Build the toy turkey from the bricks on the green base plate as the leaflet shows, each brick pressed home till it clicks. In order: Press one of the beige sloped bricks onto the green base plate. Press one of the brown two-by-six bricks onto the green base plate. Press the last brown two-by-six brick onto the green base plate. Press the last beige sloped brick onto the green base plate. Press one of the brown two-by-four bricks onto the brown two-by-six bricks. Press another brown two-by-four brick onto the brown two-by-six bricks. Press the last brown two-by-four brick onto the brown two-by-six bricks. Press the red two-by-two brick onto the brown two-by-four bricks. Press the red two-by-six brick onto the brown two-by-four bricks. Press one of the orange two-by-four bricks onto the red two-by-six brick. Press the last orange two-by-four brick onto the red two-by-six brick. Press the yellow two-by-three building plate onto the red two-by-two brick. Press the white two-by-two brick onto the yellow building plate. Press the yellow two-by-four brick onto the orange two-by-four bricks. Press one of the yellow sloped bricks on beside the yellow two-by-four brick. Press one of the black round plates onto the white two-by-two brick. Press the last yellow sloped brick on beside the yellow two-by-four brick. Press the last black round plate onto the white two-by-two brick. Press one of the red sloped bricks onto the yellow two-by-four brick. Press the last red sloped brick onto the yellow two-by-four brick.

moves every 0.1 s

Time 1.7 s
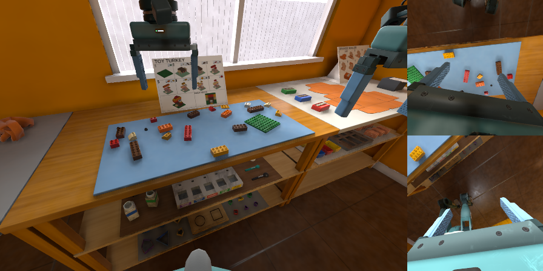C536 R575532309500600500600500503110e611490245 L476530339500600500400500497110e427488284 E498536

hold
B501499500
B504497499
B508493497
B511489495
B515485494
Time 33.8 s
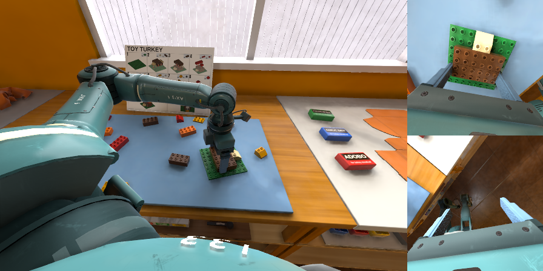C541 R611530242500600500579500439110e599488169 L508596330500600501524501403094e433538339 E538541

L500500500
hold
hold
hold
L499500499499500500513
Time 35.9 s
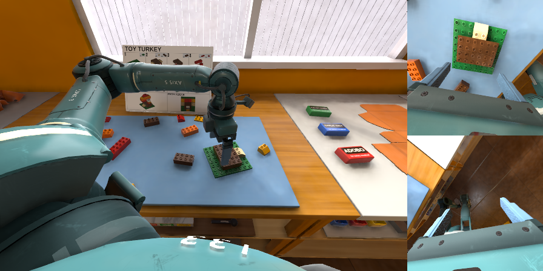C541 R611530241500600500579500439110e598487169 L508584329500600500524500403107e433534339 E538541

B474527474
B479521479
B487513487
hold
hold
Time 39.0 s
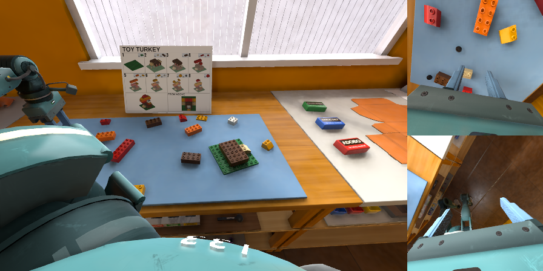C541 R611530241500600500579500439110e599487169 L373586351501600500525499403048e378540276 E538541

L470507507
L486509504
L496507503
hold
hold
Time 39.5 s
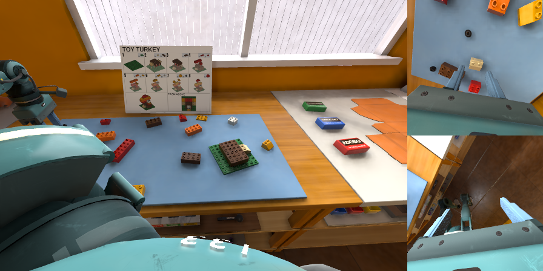C541 R611530241500600500579500439110e598487169 L364589352501600500525500403048e378540279 E538541

hold
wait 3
L501500500
hold
hold
hold
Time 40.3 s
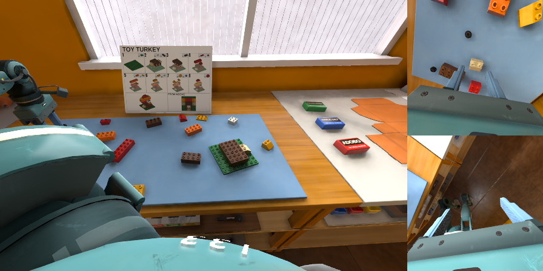C541 R611530241500600500579500439110e598487169 L364589353500600500525500403048e378540279 E538541

L502508500500501500500e500504500
L503515500500502500500e500507500
L503517500500502500500
L501516499
L500512499
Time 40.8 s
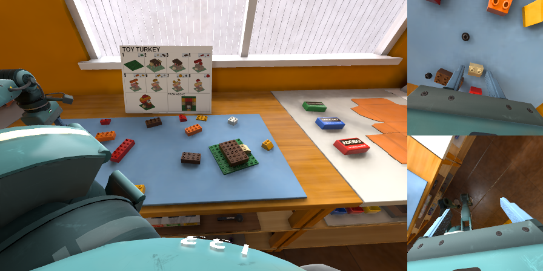C541 R611530241500600500579500439110e598487169 L365595353500600500523500403048e378542278 E538541

L500506500
L500502500
hold
hold
L500500500500500500460
L500500500500500500460
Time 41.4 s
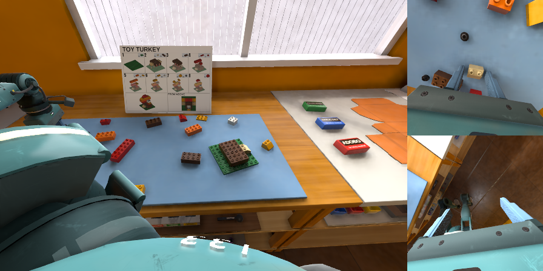C541 R611530241500600500579500439110e598487169 L365597353500600500523500403047e378542278 E538541

L500500500500500500460
L500500500500500500462
hold
hold
L500494500
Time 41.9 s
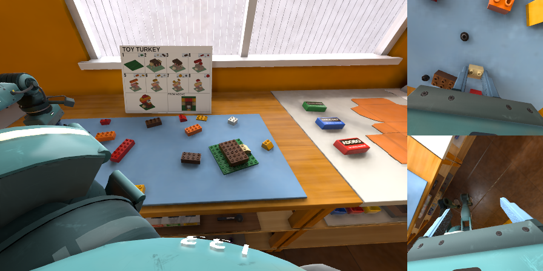C541 R611530241500600500579500439110e598487169 L365597353500600500523500403030e378542278 E538541

L500484500
L504476499
L512475499
L528480496e499499495
L548488493500499500500e499505493
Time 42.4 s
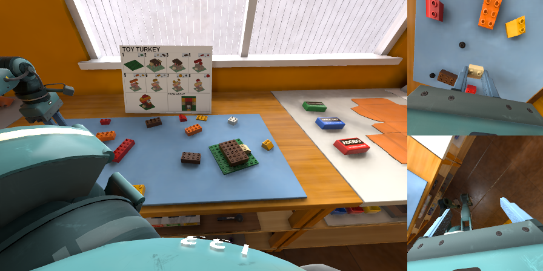C541 R611530241500600500579500439110e598487169 L374586351500600501523501403030e378540277 E538541

L561495491
L567499490499498499500
L568500490499498499500e501500506
L568500490500498499500e502503511
L568500490500498499500e503502517
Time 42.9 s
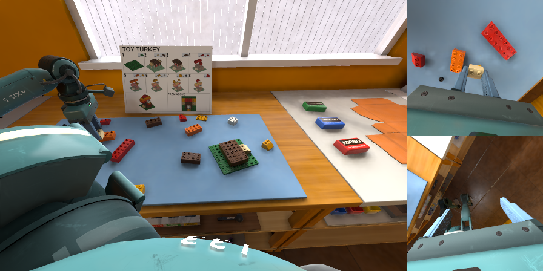C541 R611530241500600500579500439110e598487169 L409585346499600501526501404030e378541277 E538541

L568501490500498499500e506500525
L569501490499498499500
L569500490500498499500
L569500490500498499500
L569500490
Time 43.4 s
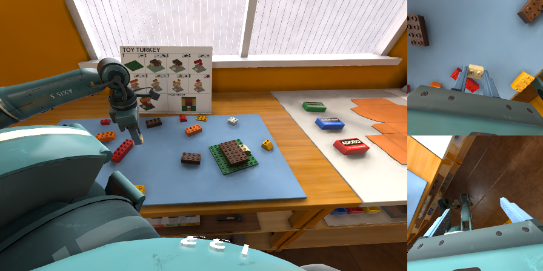C541 R611530241500600500579500439110e599488169 L445585341499600501530501405030e383539295 E538541

L568501490499498499500
L568500490
L568500490500498499500
L568500490500498499500
L567501491500498500500e558495546
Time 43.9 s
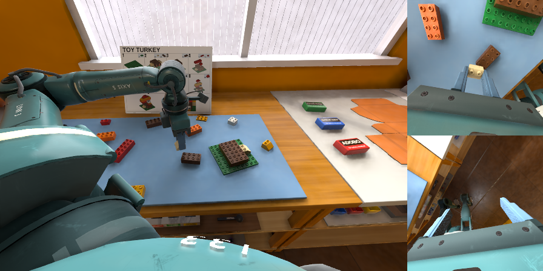C541 R611530241500600500579500439110e599487169 L482585335500600500533500406030e404537323 E538541

L567501491500498500500e563494541
L562504491e558494531
L551509492e550498521
L534513495e533502512
Re501499500 L516515498e515506505
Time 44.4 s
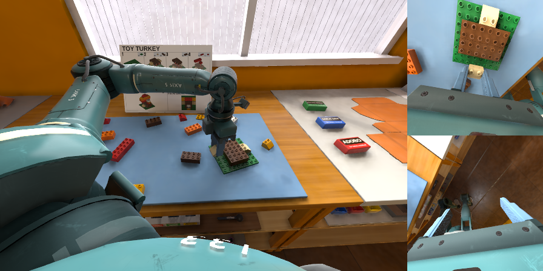C541 R611529241500600500579500439110e598487169 L508588331499600500534500406030e432534339 E538541

L505513500
hold
hold
hold
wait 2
L503503501
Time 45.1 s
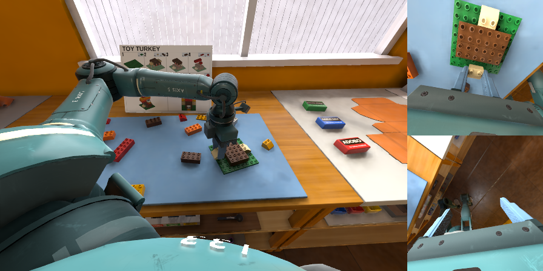C541 R611529241500600500579500439110e598487169 L509591331500600500534500406030e434536339 E538541

L506506502500500499500
L506506502
L505504502
L502503501
L501503501
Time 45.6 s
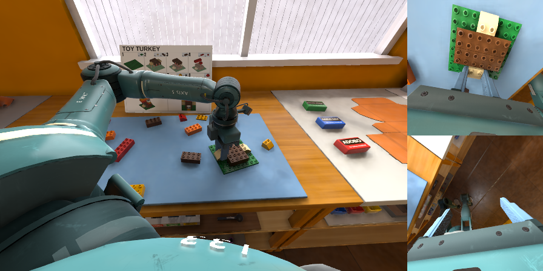C541 R611529241500600500579500439110e598487169 L511594332501600500534500406030e436537340 E538541

hold
L501502502
L501507502
L500512501
L500512500
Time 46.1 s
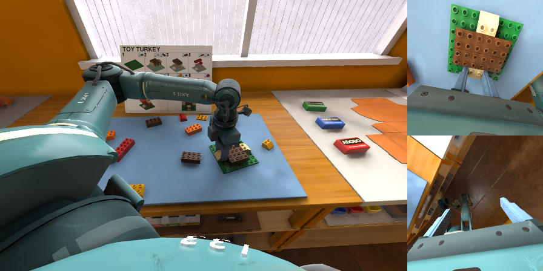C541 R611529242500600500579500439110e599487169 L511595333501600500534500406030e436537340 E538541

L500509500
L499505500
L499501500
L499500500
hold
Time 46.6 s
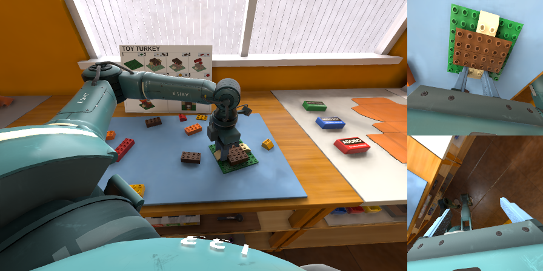C541 R611529241500600500579500439110e598487169 L511595333500600500534500406030e436537340 E538541

L500500500
hold
L500500500500500500518
hold
L500498500
L500489500
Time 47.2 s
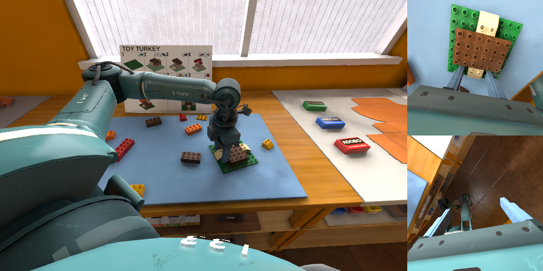C541 R611529241500600500579500439110e598487169 L511594333500600500534500406048e436537340 E538541

L499480501
L493480505
L485486512
L470492522500499500500
L456495531
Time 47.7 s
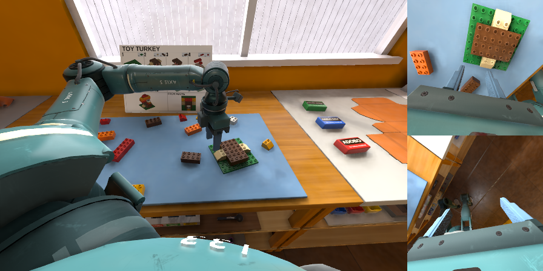C541 R611529241500600500579500439110e598487169 L504586338501600500535500406048e428535337 E538541

L449498536500498500500e455500480
L447499538500497501500e460499479
L447499538500497501500
L447500537
L447500537500498500500
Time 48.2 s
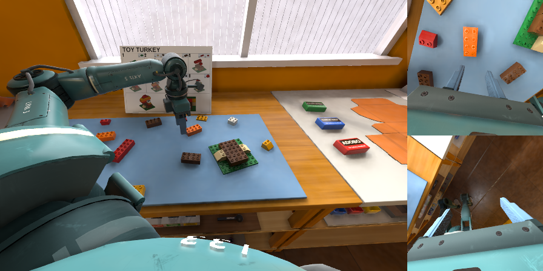C541 R611530241500600500579500439110e599488169 L473586360500600500539500408048e408536326 E538541

L447499538500497500500
L447499538
L449500536501498501500
L455502532501498501500
L465504525
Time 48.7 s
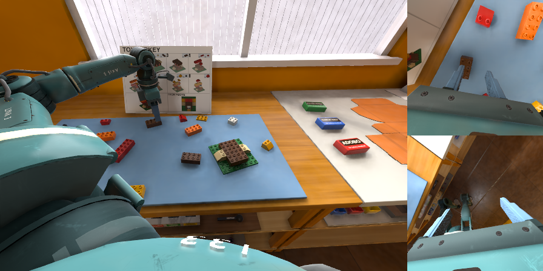C541 R611530241500600500579500439110e599488169 L449586377501600500542500409048e400537320 E538541

L478507516
L490509508
L497506503
L500502501
hold
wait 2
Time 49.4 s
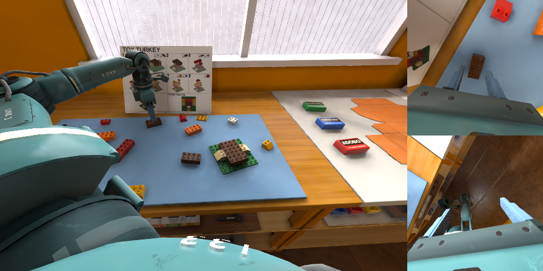C541 R611530241500600500579500439110e599488169 L443589381500600500542500409048e400538319 E538541

L500510498
L500518497
L500518498
L500512499
L500508500
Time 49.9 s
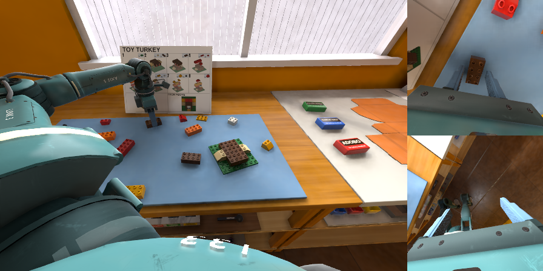C541 R611530241500600500579500439110e599488169 L443596381500600500542500409048e399538319 E538541

L500505500
L500503500
L500501500
hold
hold
L500500500500500500460
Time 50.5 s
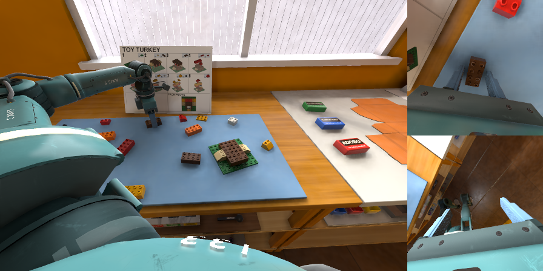C541 R611530241500600500579500439110e599488169 L443597381500600500542500409048e399538319 E538541

L500500500500500500460
L500500500500500500460
L500500500500500500466
hold
hold
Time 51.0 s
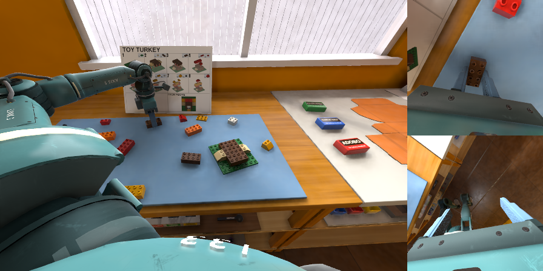C541 R611530241500600500579500439110e599488169 L443597381500600500542500409030e399538319 E538541

L500494500
L500483500
L505478498
L512482494
L526488488
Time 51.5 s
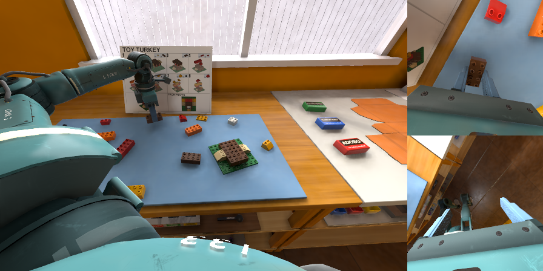C541 R611530241500600500579500439110e599488169 L446590379500600500543500409030e399538319 E538541

L543492480500501500500
Re500500501 L554495474500502500500e515497514
L558497472499502500500e520496517
L559497472499502499500e526496520
L559498471499502500500
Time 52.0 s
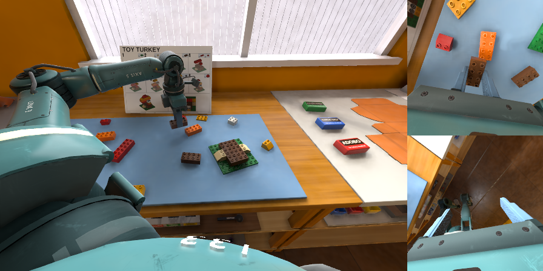C541 R611530241500600500579500439110e599488169 L472587367500600500540500408030e408536327 E538541

L559497471500503500500
L559497472500503499500
L559497472500502499500
L559497472500502499500e546495518
L554499474500502500500e547495515
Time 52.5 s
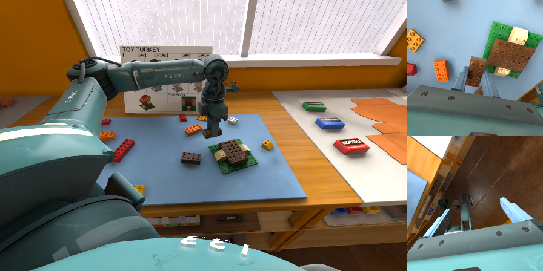C541 R611530241500600500579500439110e599488169 L507586350500600500535500406030e430535338 E538541

L545501479e540496510
L532505485e530501506
L517507492e516504503
L507507496e506503501
L502505499e500501500
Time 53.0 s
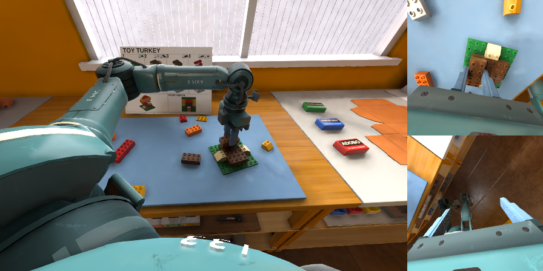C541 R611530241500600500579500439110e599487169 L519589344500600500535500406030e444535341 E538541

hold
hold
hold
hold
L499502500
L499504500
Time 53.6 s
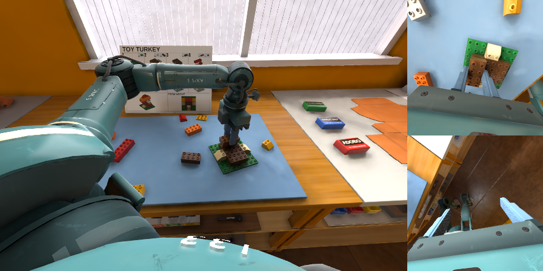C541 R611530241500600500579500439110e599488169 L519588344500600500535500406030e444535341 E538541

L499504500
L500503500
L499502499
L499502498
L499508498
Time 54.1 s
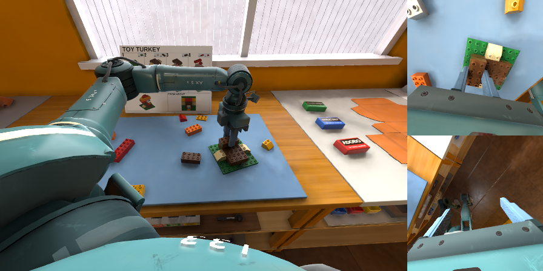C541 R611530241500600500579500439110e599488169 L519590344500600500535500406030e443536341 E538541

L499515500
L499516500499500500500
L499513500
L499507500
L499501500
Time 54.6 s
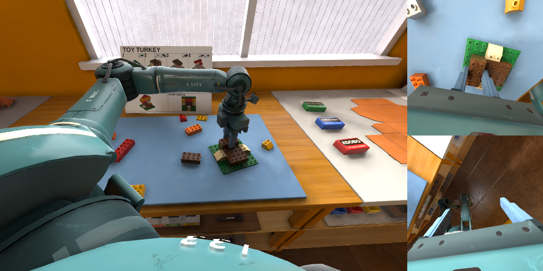C541 R611530242500600500579500439110e599488169 L519591344501600501535500406030e443536341 E538541

L499500500
L500499500
hold
hold
L500500500500500500540
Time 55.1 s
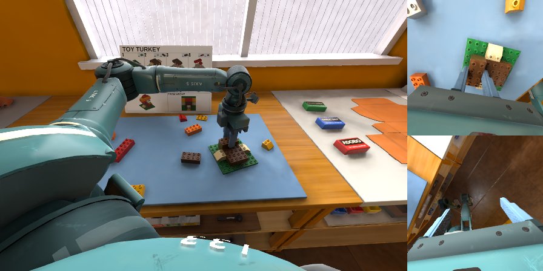C541 R611530241500600500579500439110e599487169 L519590344500600500535500406030e443536341 E538541

L500500500500500500540
L500500500500500500540
L500498500500500500539
L500489500
L499480500
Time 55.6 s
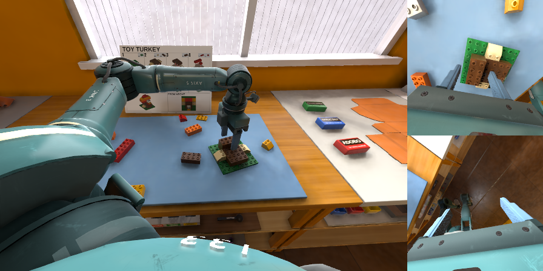C541 R611530241500600500579500439110e599487169 L519589344500600500535500406068e443535341 E538541

L494480497500499500500
L487486495500496500500
L481493492500487500500
L476497490500477500500
L472499489500470500500
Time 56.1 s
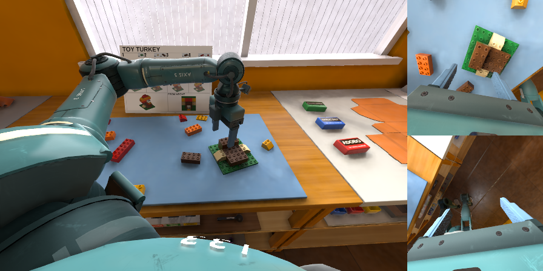C541 R611530241500600500579500439110e599488169 L512582341500600500547500412080e435533339 E538541

L470499488499466500500
L469500487499464500500e470498489
L470501487500463500500
L471503488500465501500
L473505489499469501500
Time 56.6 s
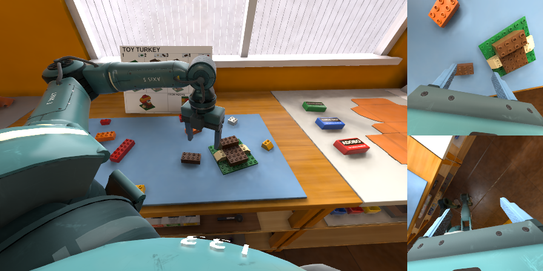C541 R611530241500600500579500439110e599488169 L495583334501600501593500464080e419534333 E538541

L477508490499476500500
L481511492500484500500
L488513496500492501500
L496512498
L500508499
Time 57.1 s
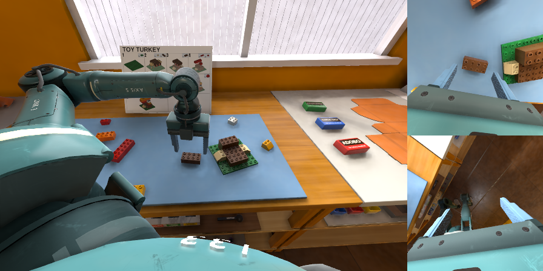C541 R611530241500600500579500439110e599488169 L487588331500600500599500489080e411536329 E538541

L500503500
hold
hold
hold
L499507501500501500500
L499514502
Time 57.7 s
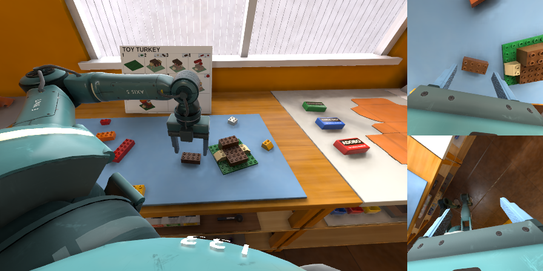C541 R611530241500600500579500439110e599488169 L486590331500600500599500488080e411537329 E538541

L499517502
L500516501
L500511500
L500507499
hold
